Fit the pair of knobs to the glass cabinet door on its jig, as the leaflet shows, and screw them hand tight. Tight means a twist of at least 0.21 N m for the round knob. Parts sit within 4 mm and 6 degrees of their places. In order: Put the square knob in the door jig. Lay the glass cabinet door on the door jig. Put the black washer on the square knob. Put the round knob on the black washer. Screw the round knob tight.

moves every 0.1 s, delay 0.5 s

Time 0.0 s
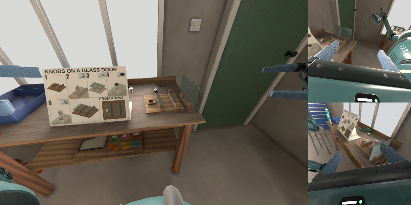C536 R591532326413522544537470588110e627571248 L445519289589518543542509410110e388584269 E508535

hold
R500498500 L500498500
R500492500e500492500 L500492500e500492500
R500484500e500483500 L500484500e501484500
R500477500e500477500 L500477500e500477500
R500473500e500475502 L500473500e496472500
R500473500e501476502 L500473500e496473500
R500477500e500478500 L500477500e499477500
R500479500e500479499 L500479500e501480500
R500479500e500479500 L500479500e501479500
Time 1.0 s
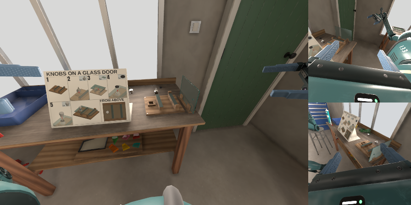C536 R591531326413522544537470588110e627572248 L445519289589518543542509410110e388585269 E508535

R500479500e500479500 L500479500e501479500
R500480500e500480499 L500481500e502481500
R500485500e500482497 L500485500e505486500
R500492500 L500492500e504493500
hold
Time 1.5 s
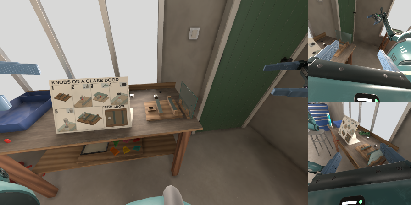C536 R590530326413522544537470588110e628571248 L445517289589518543542509410110e387584269 E508535

hold
hold
hold
R500500500
B504500506
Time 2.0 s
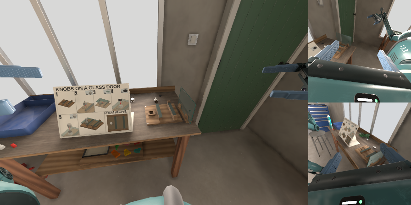C535 R591532326413522544537470588110e627571248 L445519289589518543542509410110e388585269 E508535

B512499519
B522499535
B531499549
B538500560
B543500568
B546500573
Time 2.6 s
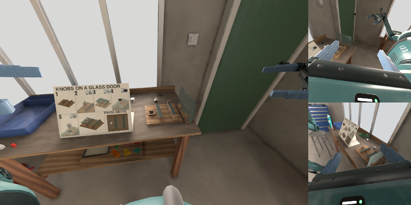C535 R591531326413522544537470588110e627571248 L445519289589518543542509410110e388584269 E508535

B546500574
B544500570
B539500562
B532500551
B523500537
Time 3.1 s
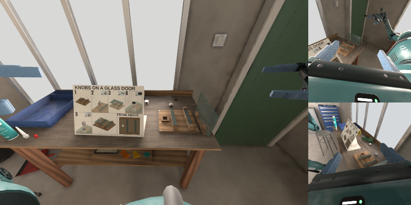C535 R590532326413522544537470588110e627571248 L445519289589518543542509410110e388584269 E508535

B514500522
hold
hold
hold
hold
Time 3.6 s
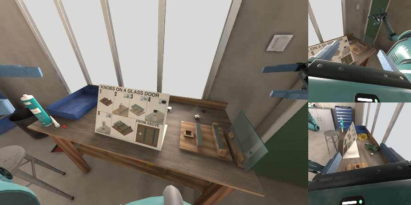C536 R590532326413522544537471588110e627570247 L445519289589518543542509410110e388584268 E508535

hold
hold
hold
E495501
E473507
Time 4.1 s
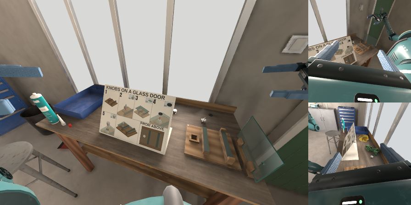C535 R590531326413522544537470588110e627571248 L445519289589518543542509410110e388584269 E508535

E441514
E409522
E390527
E389527
E409523
E443514
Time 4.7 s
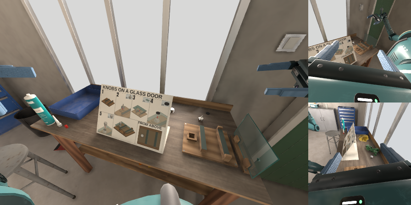C536 R588531328412522542535470589110e627570251 L443519287588518545544509411110e387584266 E507535

hold
hold
hold
hold
hold
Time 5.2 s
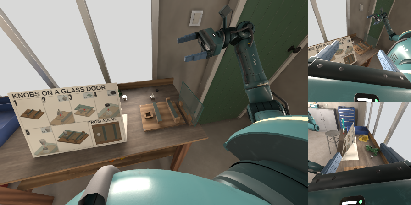C544 R522528359403522490484470594110e595567314 L420516249551518584584509447110e383581202 E475543

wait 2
R498499500500500501500
R494497500500499503500e499500501
R489494500499499505500e498499502
R484491500499499507500e497498503
R479487499498498510500e495500503
R475485500498498512500e494499504
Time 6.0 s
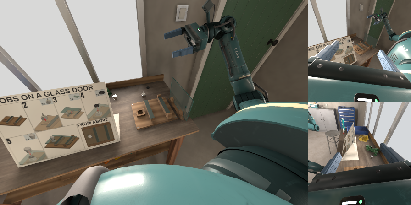C544 R514528361404522484478470593110e590567319 L419515244546518587587509452110e385581195 E472544

R472483502496499514500e494498505
R470482503495500515500e493498505
R468481506493501516500e492498506
R466482509491503516500e491496507
R465486513488505516500e490497507
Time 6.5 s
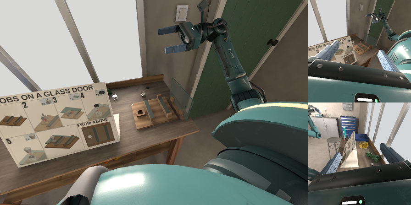C544 R506523360402509481479470593110e588567321 L419515244546518587587509452110e385581195 E472544

R464491517486507515500e489497507
R464498523484509512500e489496507
R464506528482512509500e490494507
R465517531481515505500e490494507
R466529533480517501500e489494507
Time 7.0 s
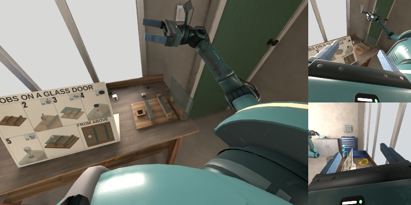C544 R489514363403480484489478597110e584565324 L419515244546518587587509452110e385581194 E472544

R469541534479518497500e489493507
R472553533479519492500e489492507
R478563530480519487500e490492506
R485571526481520484500e490491506
R492578521482519480500e490490506
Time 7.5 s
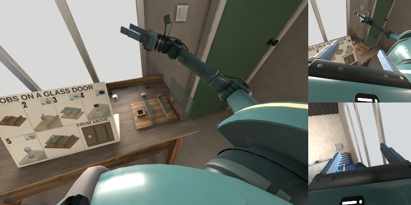C544 R470517377407464513511509599110e578562328 L419515244546518587587509452110e385580195 E472544

R501578516483518478500e490490506
R510578510485517476500
R517574504486515475500
R522568500488514475500
R526560498489512476500e493490504
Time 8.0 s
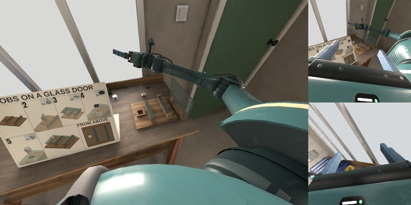C544 R458545391413490549543534583110e572559331 L419515244546518587587509452110e385581195 E472544

R528552496491510478500e495491503
R528541495492509481500e497493502
R525534494493507484500e496495502
R521526495495505487500e496495502
R516517496497504490500
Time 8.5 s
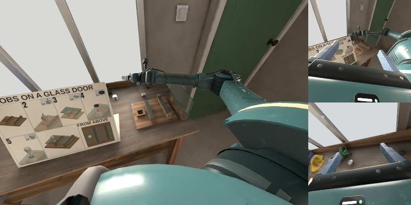C544 R465587395441543569580523555110e568555333 L419515244546518587587509452110e385581195 E472544

R509510497498503494500
hold
hold
R501500500
hold
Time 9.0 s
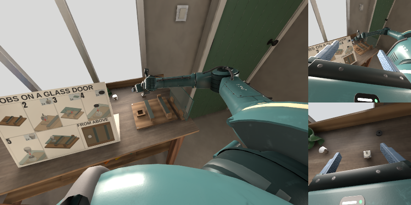C544 R477605393464564568590504543110e566551334 L419515244546518587587509452110e385581195 E472544

R500501501500500500461
R501509505500501500500
R502518510500502500460
R502523511499502500461
R500521509
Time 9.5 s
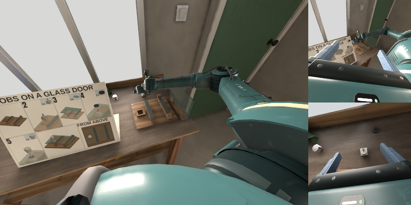C544 R480608392470567568591500541110e565551334 L419515244546518587587509452110e385581195 E472544

R499518506
R498515504
R499510502
R500504501
hold
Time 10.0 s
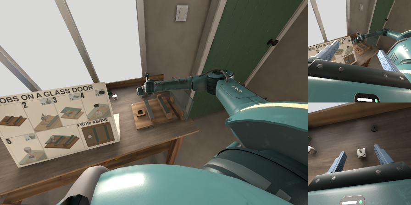C544 R480615396471567568592500538074e563554334 L419515244546518587587509452110e385581195 E472544

R500500500500500500460
R500500500500500500460
R500500500500500500460
R500500500500500500460
R500500500500500500463
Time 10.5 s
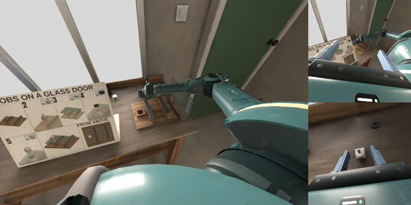C544 R480621398471567568592500538058e561557334 L419515244546518587587509452110e385581195 E472544

hold
R500498500
R500489500
R500477500
R500469500
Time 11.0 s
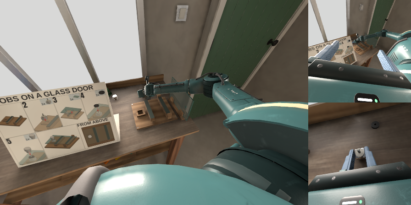C544 R480621398471567568592500538028e561557334 L419515244546518587587509452110e385581195 E472544

R500470500
R500480500
hold
hold
hold
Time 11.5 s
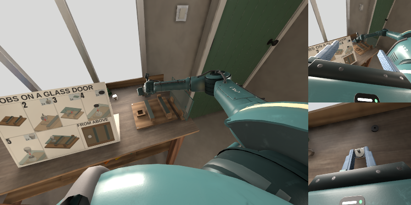C544 R480615398472567568592500538027e562555334 L419515244546518587587509452110e385581195 E472544

R496497483500498507500
R491495464499497513500
R489494451499499510500
R489494447500503502500
R493498445501505496500
R498502445501506493500e486503503
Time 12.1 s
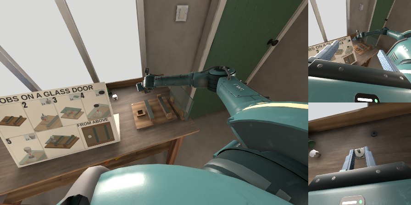C544 R480608398471567568592500538027e563551335 L419515244546518587587509452110e385581195 E472544

R505507445500504492500
R508509448500503493500
R507507467
R502503488
R500501499500500499500
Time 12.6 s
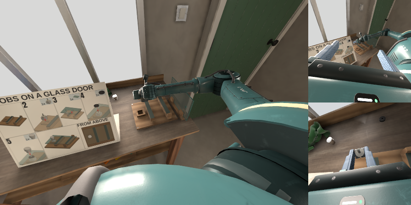C544 R476606374466564569592509537027e568555333 L419515244546518587587509452110e385581195 E472544

hold
R500501500
R500507500
R501514499500501500500
R501515499
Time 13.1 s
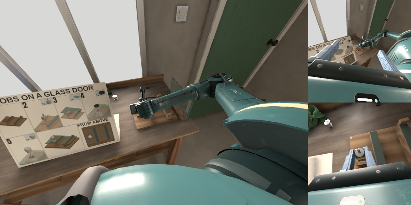C544 R479609354475567570594501533027e564557333 L419516244546518587587509452110e385581195 E472544

R500513499
R500511500
R500511500
hold
R500502499
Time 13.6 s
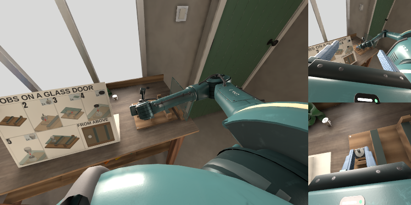C544 R479611354476567570595500533027e563559333 L419516244546518587587509452110e385581195 E472544

hold
hold
R500500500500500500515
hold
hold
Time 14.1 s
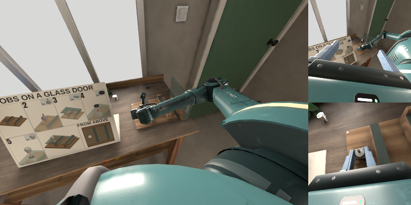C544 R479618354476567570595500532027e562562332 L419516244546518587587509452110e385581195 E472544

hold
hold
hold
R503479501
R509458502499500499500
R522455504496499499503
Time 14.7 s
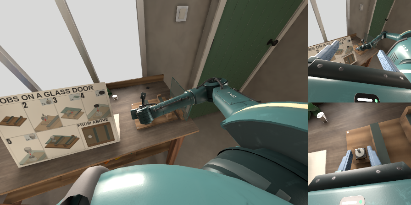C544 R479618354476567571595500532042e562562332 L419516244546518587587509452110e385581195 E472544

R536466506493498499500
R544473508490498498497
R546476508487499497500
R541478508485500495500
R536479507483501493500
R530480506482501491505
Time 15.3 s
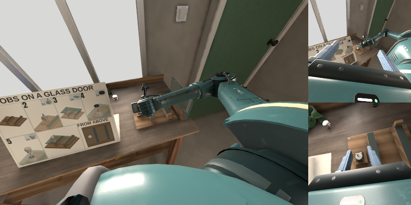C544 R483605354476569569595500533043e568555333 L419516244546518587587509452110e385581195 E472544

R527481506482501491500
R528483508482502492500
R532484510482502492500
R538486514482501493500
R542487518483500494500e505491496 Le499500500
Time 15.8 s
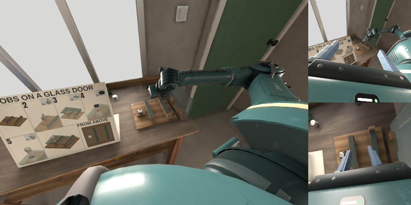C544 R505592359481584550594501534045e590543326 L419516244546518587587509452110e385581195 E472544

R546489521483501495500
R544490521485501496500
R528495513491500498500
R510498505497500499500
R501500500
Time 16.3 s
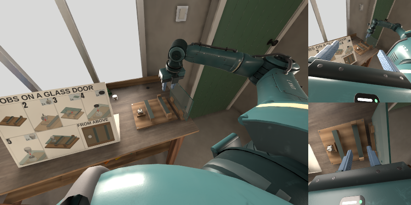C544 R521582364494598521595499532040e593538324 L419516244546518587587509452110e385581195 E472544

hold
hold
hold
R498510499
R497520499499500500500
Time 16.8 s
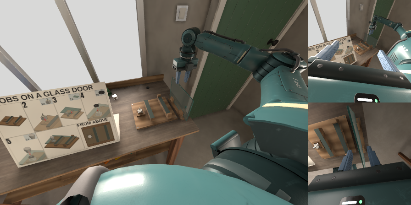C544 R538578372499600500595501532040e594535323 L419515244546518587587509452110e384580195 E472544

R498525499
R499524500
R500524500
R500522500
R500514500
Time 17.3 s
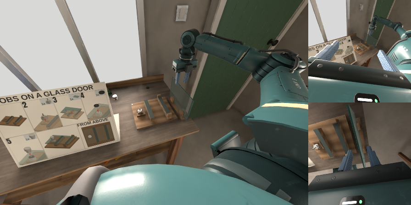C544 R537579371500600500595500532040e594536323 L419515244546518587587509452110e385580195 E472544

hold
hold
R500500500500499500460
R500500500
hold
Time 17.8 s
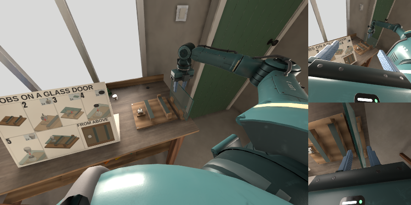C544 R537593371500600499595500532040e594539323 L419515244546518587587509452110e384580195 E472544

hold
hold
hold
hold
hold
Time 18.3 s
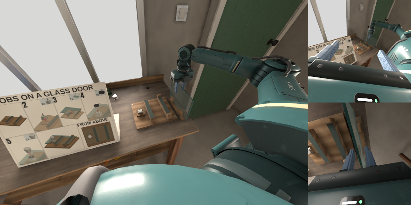C544 R537594371500600499595500533023e594540323 L419515244546518587587509452110e384580195 E472544

R500498500
R500489500
R500479500
R499472500
R499470500
R500471500e499489500
R500474499
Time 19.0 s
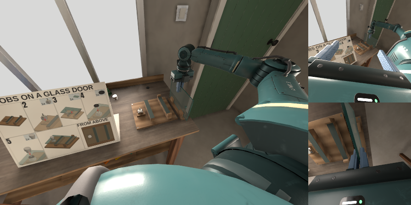C544 R537593371500600499595500532005e594540323 L419515244546518587587509452110e384580195 E472544

R500483499
R500493500500501500500
hold
R500499500
hold
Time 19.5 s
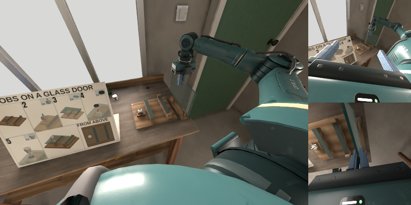C544 R537581371500600499594501533005e593536323 L419515244546518587587509452110e385580195 E472544

hold
hold
hold
R500498499
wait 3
R488494502504504505500
R477490504508509510500
R472487504510511512500
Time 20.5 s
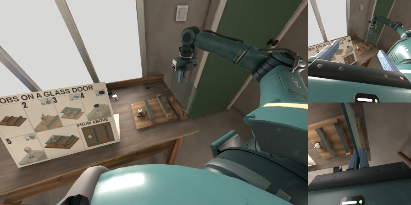C544 R537577371500600499595500532005e593535323 L419516244546518587587509452110e385581195 E472544

R473487504511511512500
R473487505511511512500
R473488504510512513500
R474489503510511513500
R476491502510511513500
R477494501509511513500
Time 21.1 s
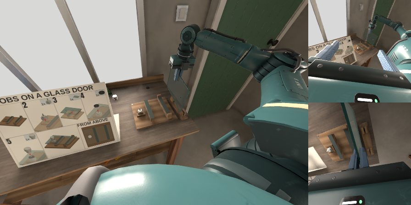C544 R529575372489599509597509522005e594535323 L419516244546518587587509452110e385581195 E472544

R478497500509511513500
R480500498509510514500
R482503496509510514500
R484508494508510514500
R486511492508510515500
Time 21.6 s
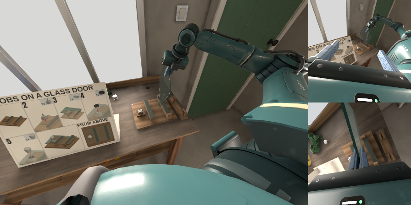C544 R515570374471590532596529505005e596536322 L419516244546518587587509452110e385581195 E472544

R488514490508510516500
R490515488507510516500
R492516487506510515500
R495516487506510515500
R497517487506510516500e500511498
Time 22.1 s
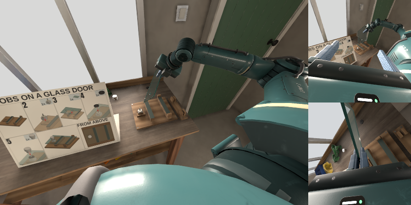C544 R505571373460575553585551493005e598539320 L419516244546518587587509452110e385581195 E472544

R499517486506510516500
R500518485506510516500
R501518484505510516500
R503518484505510517500
R505518484505510517500
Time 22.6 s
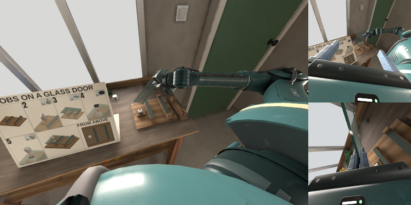C544 R500580368454555570566574486005e600546318 L419516244546518587587509452110e385581195 E472544

R505519483505510517500
R505519483505511516500
R505519483505511516500
R505517484505509515500
R504511490504506510500
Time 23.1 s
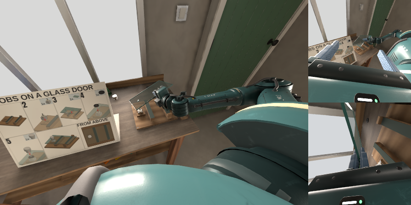C544 R501590360456534583539591483005e598555318 L419515244546518587587509452110e384580195 E472544

hold
R500498500
hold
R500499500
R500504502
